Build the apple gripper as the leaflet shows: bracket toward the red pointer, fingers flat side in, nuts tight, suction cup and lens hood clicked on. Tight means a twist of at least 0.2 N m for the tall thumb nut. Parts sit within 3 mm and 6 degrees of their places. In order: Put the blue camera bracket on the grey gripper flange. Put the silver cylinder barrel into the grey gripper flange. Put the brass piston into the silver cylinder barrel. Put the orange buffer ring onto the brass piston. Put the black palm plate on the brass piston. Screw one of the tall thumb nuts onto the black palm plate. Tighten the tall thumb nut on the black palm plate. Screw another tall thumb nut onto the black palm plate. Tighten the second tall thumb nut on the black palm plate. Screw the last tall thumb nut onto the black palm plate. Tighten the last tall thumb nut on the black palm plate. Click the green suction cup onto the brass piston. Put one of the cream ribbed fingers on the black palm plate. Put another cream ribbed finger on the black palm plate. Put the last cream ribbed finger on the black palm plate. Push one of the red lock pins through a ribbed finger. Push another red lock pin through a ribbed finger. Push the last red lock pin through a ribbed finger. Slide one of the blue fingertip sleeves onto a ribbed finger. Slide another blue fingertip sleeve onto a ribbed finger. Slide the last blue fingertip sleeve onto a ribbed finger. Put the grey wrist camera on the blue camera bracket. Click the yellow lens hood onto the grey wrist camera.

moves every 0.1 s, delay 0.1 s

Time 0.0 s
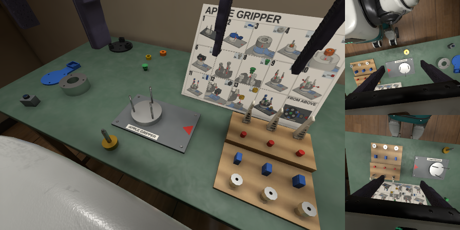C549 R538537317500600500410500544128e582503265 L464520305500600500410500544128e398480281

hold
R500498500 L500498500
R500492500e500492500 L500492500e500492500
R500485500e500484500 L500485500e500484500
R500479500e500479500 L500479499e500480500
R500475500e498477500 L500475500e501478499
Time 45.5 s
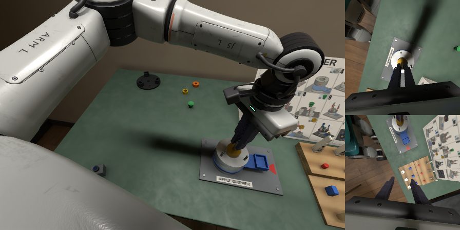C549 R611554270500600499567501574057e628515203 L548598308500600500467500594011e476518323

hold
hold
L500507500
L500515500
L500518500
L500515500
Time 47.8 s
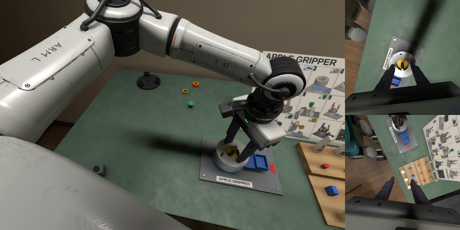C549 R611554270500600499567501574057e628515203 L548607308500600500467500594056e477523324

L493472505500497500500e489483501
L486477511500495500500e483483503
L475488522500491500500
L465498531499487500500
L459506535499484500500
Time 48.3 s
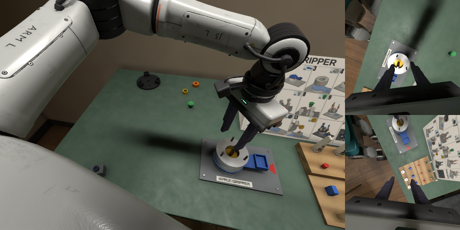C549 R611554270500600499567501574057e628515204 L542595314500600501459500591056e468516325

L459509536500484501500
L459511535500484501500
L459511535500484501500e461505504
L459511535500485500500e463503501
L460510536500485500500
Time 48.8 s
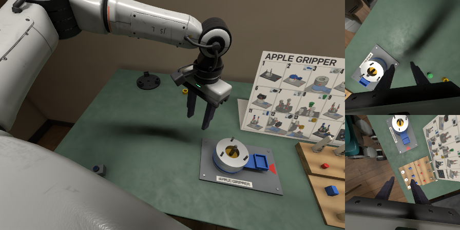C549 R611554270500600500567501574057e628515203 L519600333500600500433500574056e445519330

L459511536500484501500
L459511535501484501500
L459511535501484501500
L459510536500484500500
L459510535500485500500e478505495
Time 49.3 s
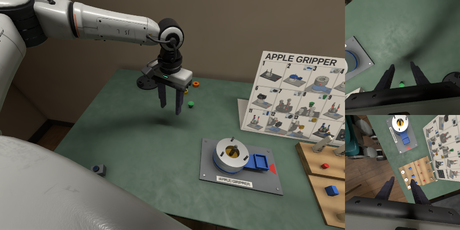C549 R611554270500600499567501574057e628515203 L496606352500600500414500551056e427523328

L461510533500485501500
L469508528501488500500
L477507521501491500500
L488503511
L496501503
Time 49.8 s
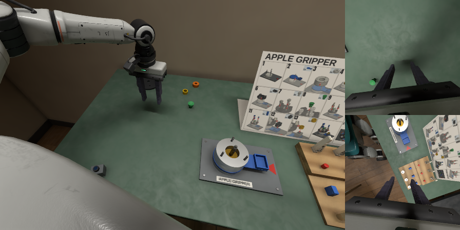C549 R611554270500600499567501574057e628515203 L477611368501600500404501528056e418526326

hold
hold
hold
B500500493
B500500479
R501500499 L502499500 B500500464
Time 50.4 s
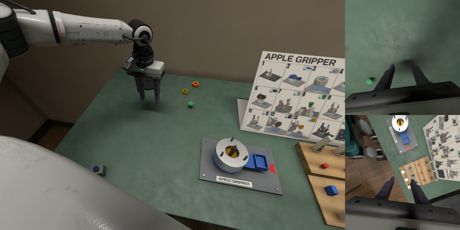C549 R611554270500600499567501574057e628515203 L476612369500600500404500527056e417527326

B500500452
R501500499 B500500442
R500500499 L501500500 B500500434
B500500430
B500500429
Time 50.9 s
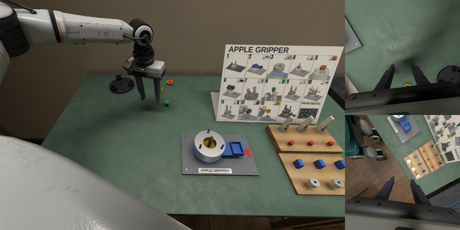C549 R612554270500600499567501574057e628515203 L477611369500600500404500527056e418526326

B500500431
B500500436
B500500444
B500500455
L499500500 B500500468
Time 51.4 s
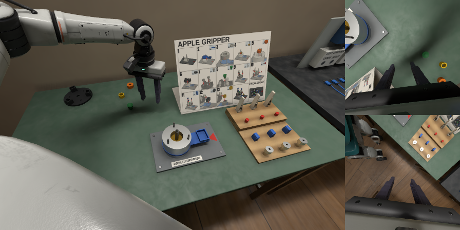C549 R612554270500600500567501574057e628516203 L477611369500600500404500527056e418527326

R499500501 B500500482
L498500500
R499500501 L498500500500499500500
hold
hold
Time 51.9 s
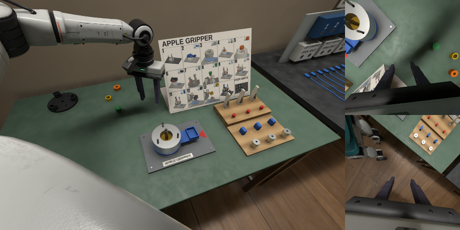C549 R611554270500600500567501574057e628515203 L476611369500600500404500527056e417526326

R501500500
hold
hold
L490500508501497500500
L479500517503493499500
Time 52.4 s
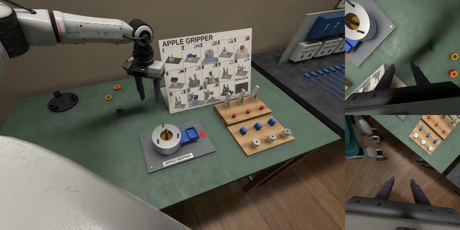C549 R611554270500600499567501574057e628515203 L476611369500600500404500526056e417526326

L470500525505490499500
L464499530506488499500
L462499532506487499500
L461499533506487500500
L460499532506487500500
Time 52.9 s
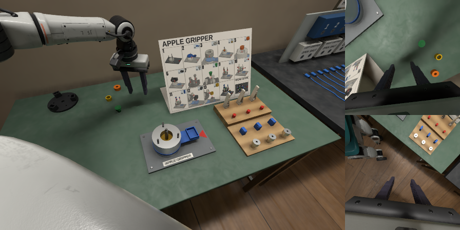C549 R611554270500600499567501574057e628515203 L460611383501600509400500507056e409528323

L460499532507487500500e492501496
L460499533507487501500e496499497
L461500533507487501500
L463506530506487502500
L467512527505489502500
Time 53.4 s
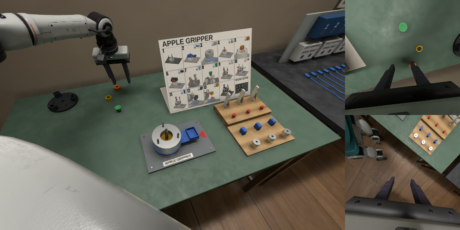C549 R611554270500600499567501574057e628515203 L437611401497598520402500482056e407529321

L479516518504493501500
L491518508
L498512502
hold
hold
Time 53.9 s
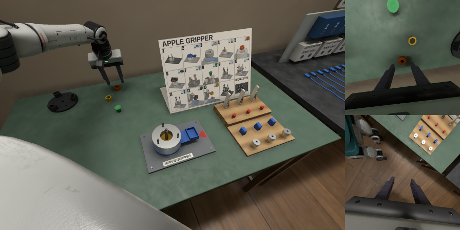C549 R611554270500600499567501574057e628515203 L427618409493597524404500471056e409534323

hold
L499506500500499500500
L499513500
L500515499
L500513500
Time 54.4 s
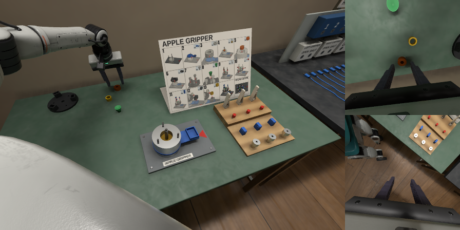C549 R611554270500600499567501574057e628515203 L427621409492597524404500470056e410535323

hold
L500502500
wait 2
L500500500500500500460
L500500500500500500460
L500500500500500500460
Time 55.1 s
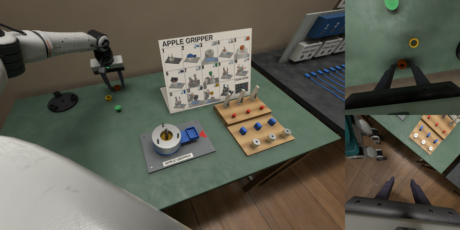C549 R611554270500600499567501574057e628515203 L427625408492597525404500471056e410537324

hold
L500500500500500500460
L500500500500500500467
hold
hold
L501493499
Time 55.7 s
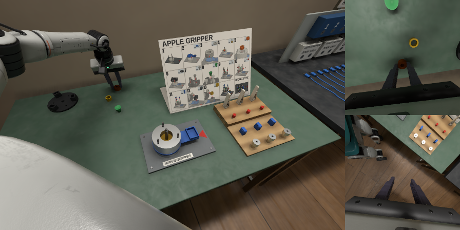C549 R611554270500600499567501574057e628515203 L427625408492597525404500471031e410537324

L504482496
L511475487
L519475474
L526478466500499500500e483485490
L529482462e487485491
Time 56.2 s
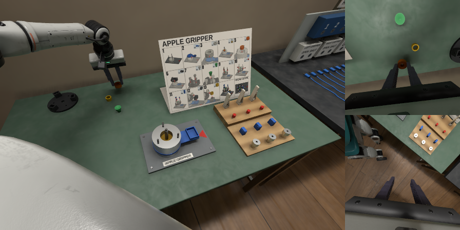C549 R611554270500600499567501574057e628515203 L433614401492596526405500470031e405531320

L531485461e490489492
L531487461e494493495
L531487460498499500500e498495498
L531486460
L531487461
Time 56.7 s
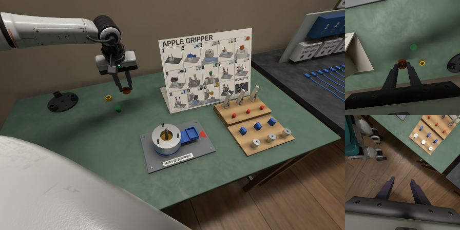C549 R611554270500600499567501574057e628515203 L450605379492596525405500469031e399526316

L532487461
L532486461499499500500
L531486460
L532487460e515486507
L531487461
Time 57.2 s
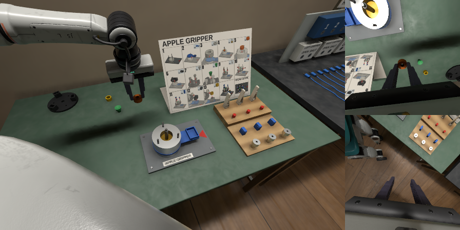C549 R611554270500600499567501574057e628515203 L468598358492596525405500468031e402522317

L531486461499499500500
L531487461
L531487461
L531488461
L530493463e535484507
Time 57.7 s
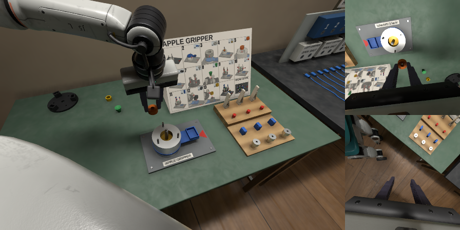C549 R611554270500600499567501574057e628515203 L485590336491596525406500467031e415515323

L526500467499499500500
L519509476
L509517489
L502516497
L500508500
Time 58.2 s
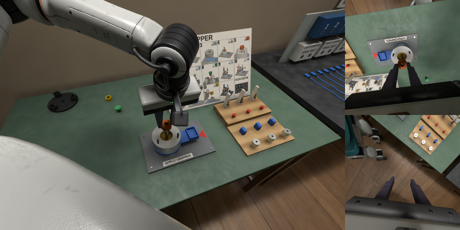C549 R611554270500600499567501574057e628515203 L495594324490597524406499466031e431511326

hold
hold
hold
L499505501
L499510501
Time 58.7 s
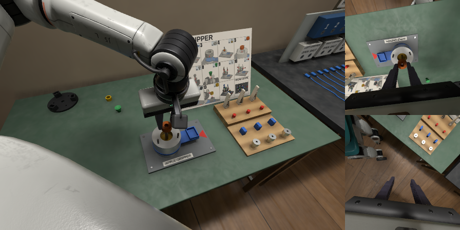C549 R611554270500600499567501574057e628515203 L495595324491597524406500466031e431512327

L500510501
L500507500
hold
L500501500
hold
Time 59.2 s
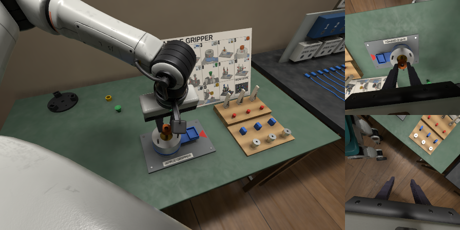C549 R611554270500600499567501574057e628515203 L495599324491597524406500466031e431514327

hold
L500511500
L500522500
L500521500
L500514500
L500508500
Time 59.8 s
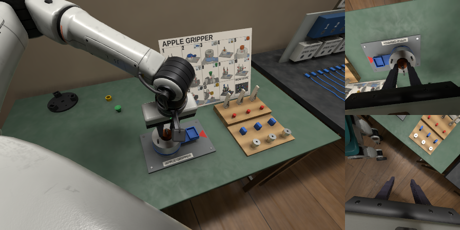C549 R611554270500600499567501574057e628515203 L495606324491597524406499466031e433518328

hold
hold
hold
L500500500500501500522
hold
hold
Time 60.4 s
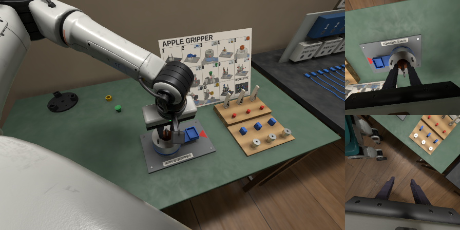C549 R611554270500600499567501574057e628515203 L495608324491597524406500467031e433519329

hold
hold
hold
L499496500500499500500
L499489500
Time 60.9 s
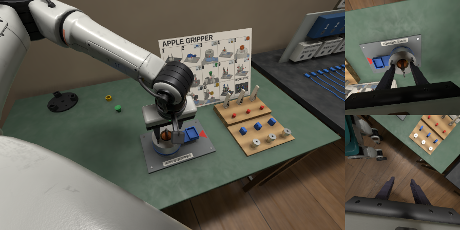C549 R611554270500600499567501574057e628515203 L495608324491597524406499467053e433519329

L493481502500496499500
L481472506499489499500e476485491
L468473511498482499500
L457482514498477499500
L451491516498474499500
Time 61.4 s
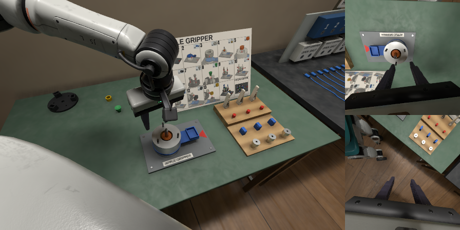C549 R611554270500600500567501574057e628515203 L484596328488597520414501448053e422514325

L450497516498472499500
L450499516498472499500
L450500516498472499500
L451501516499472498500
L451500517499472498500
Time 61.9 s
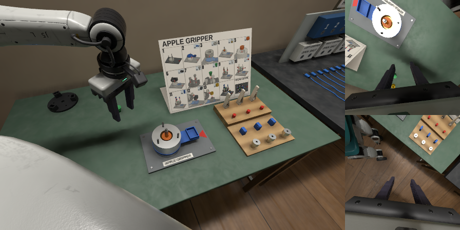C549 R611554270500600499567501574057e628515203 L457594336485598508453500412053e397522313

L451500517499472498500
L451500517500472498500
L451500518500472499500
L452500518500473499500
L452500517501473498500
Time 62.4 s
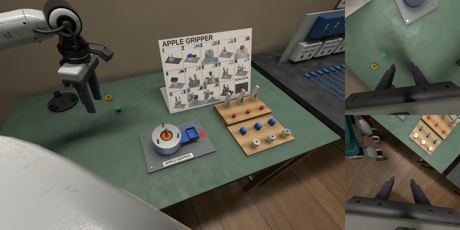C549 R611554270500600499567501574057e628515203 L429595345488599499505500400053e381531299

L452500517501472498500
L452500518501472498500
L452500519502472498500
L452500518502472499500
L452500518502473499500
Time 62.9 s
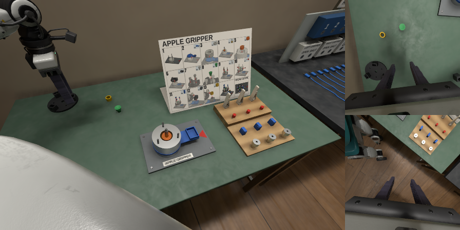C549 R611554270500600499567501574057e628515203 L402595355495600495556499417053e376536290

L452500519503473499500
L452500520503472499500
L453505520503473500500
L455513519503474500500
L462524517503478500500
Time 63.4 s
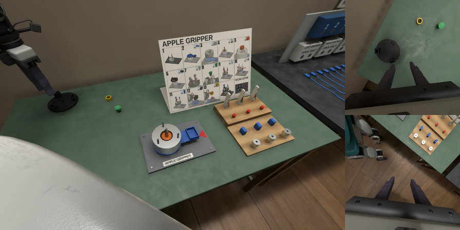C549 R611554270500600500567501574057e628515203 L376596364500600498590499457053e376536291

L472537513502484501500
L483539508502491501500
L493533504
L499522502501500501500
L501510502
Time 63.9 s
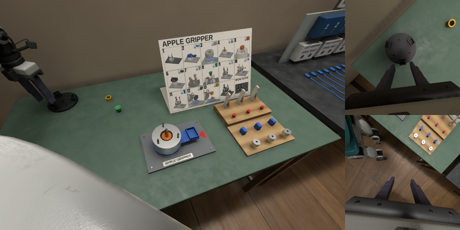C549 R611554270500600499567501574057e628515203 L365614368501600500597499477053e379536295

hold
hold
hold
L501510500
L501520499
L500522499
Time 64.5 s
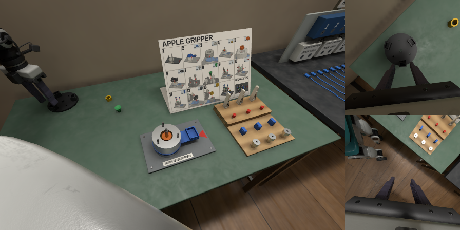C549 R611554270500600499567501574057e628515203 L365616369500600500597500477053e380536296

L499519500
L500511500
L501504500
L500500500
hold
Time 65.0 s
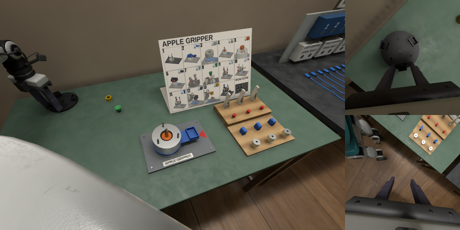C549 R611554270500600499567501574057e628515203 L365625368500600500597500477053e381537298

L500500500500500500460
L500500500500500500460
L500500500500500500460
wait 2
L500500500500500500468
L501498500
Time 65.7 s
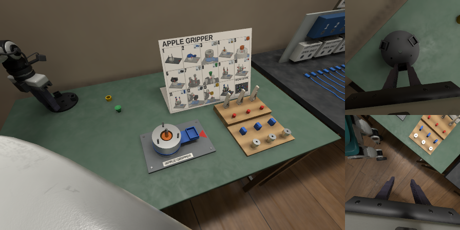C549 R611554270500600499567501574057e628515203 L365625368500600500597500477029e381537298

L504488499500501500500
L510477497500504500500
L524474491501509500500
L538476485501514500500
L545480482500517500500
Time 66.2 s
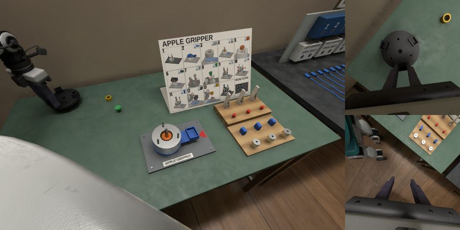C549 R611554270500600499567501574057e628515203 L373616366499600501595501468029e377536292

L548484482499518499500
L549487482499518499500
L549487481499518499500
L550487481499518499500
L550488481499518499500
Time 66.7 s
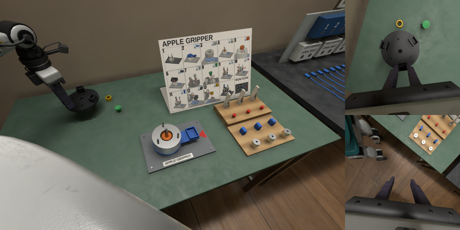C549 R611554270500600499567501574057e628515203 L399607356499600501578501438029e374537285

L549488481499518499500
L549488481499518499500
L550487481499518499500
L550487481499518499500
L549488481499518499500
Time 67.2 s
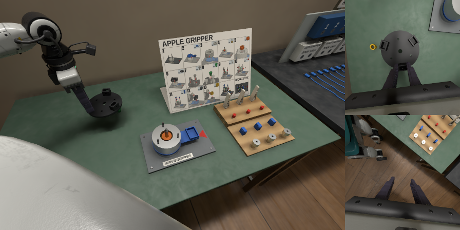C549 R611554270500600499567501574057e628515203 L426600346499600501552501415029e376536289

L549487482500518499500
Re500501500 L548487482500518499500e517489525
L548487481499518499500
L548486482500518500500
L548488481500518500500
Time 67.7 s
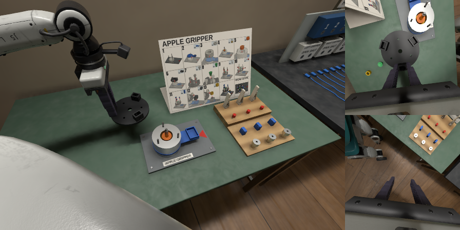C549 R611554270500600499567501574057e628516203 L453593336499600500520501402029e384531302

L549488482500518499500
L548490482499518499500
L544496484499516499500e534486523
L538504486500513499500
L522513492500508499500
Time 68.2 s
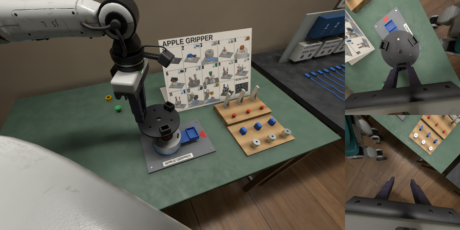C549 R611554270500600499567501574057e628515203 L478589327499600500487500401029e403524318

L508518497
L501512500
L500503500500500499500
hold
hold
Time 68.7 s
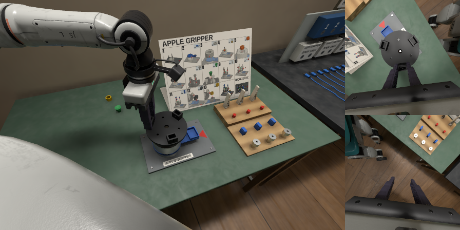C549 R611554270500600499567501574057e628516203 L483595325500600500482500402029e408524321

L499506501
L499511501
L499511500
L500507500
hold
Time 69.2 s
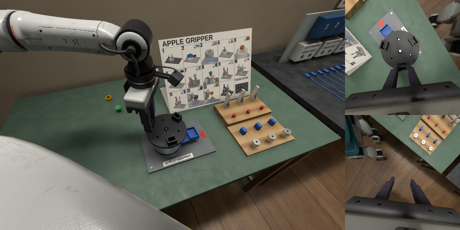C549 R611554270500600499567501574057e628516203 L482599325499600500482500402029e408526321

hold
hold
L500502500
L500505500
hold
hold
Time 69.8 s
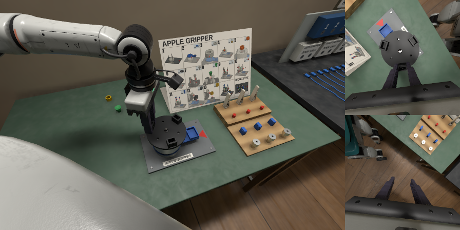C549 R611554270500600499567501574057e628516203 L482601325500600500482500402029e408527322

hold
L500505500
L500509500
L500509500
L501506500
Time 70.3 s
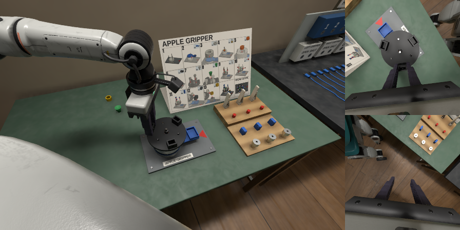C549 R611554270500600499567501574057e628516203 L482604325500600500482500402029e408528322

L501504500
hold
hold
L499503500
L498502501
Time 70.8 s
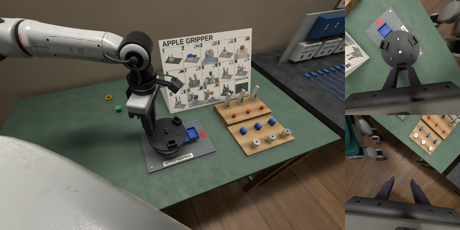C549 R611554270500600499567501574057e628516204 L482604325500600499482499402029e408528322

L498502501501500500500
hold
L499502501
L500503500
hold
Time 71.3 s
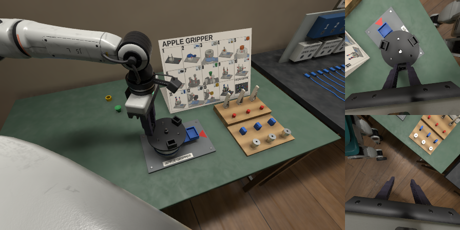C549 R611554270500600499567501574057e628516204 L482604325501600499482500402029e407529322

hold
L500503500
L501502499
L502502499
hold
L501503500
hold
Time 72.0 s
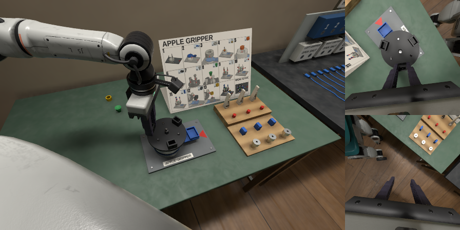C549 R611554270500600499567501574057e628516204 L482604325500600500482500402029e408528322

L500504500
hold
hold
L500503499
L499502499
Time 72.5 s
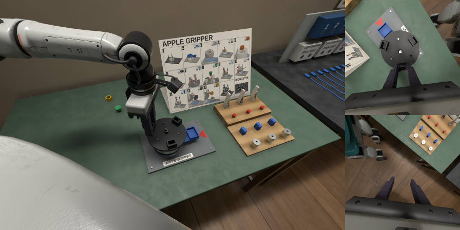C549 R611554270500600499567501574057e628516204 L482604325500600499482499402029e408529322

L499502498
hold
L500503499
L500504500
hold
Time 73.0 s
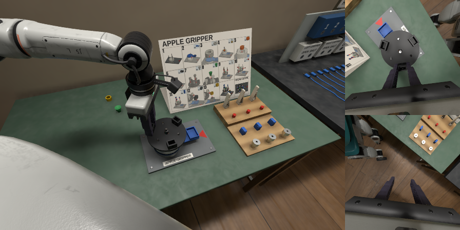C549 R611554270500600499567501574057e628516204 L482604325500600500482500402029e407529322

hold
L500503501
L501502502
hold
hold
hold
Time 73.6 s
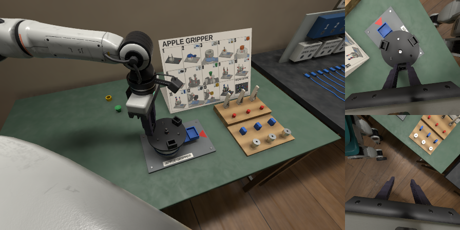C549 R611554270500600499567501574057e628516204 L482604325500600499482499402029e408529322

L500503501
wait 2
L501502501
L502501502
hold
L500501503
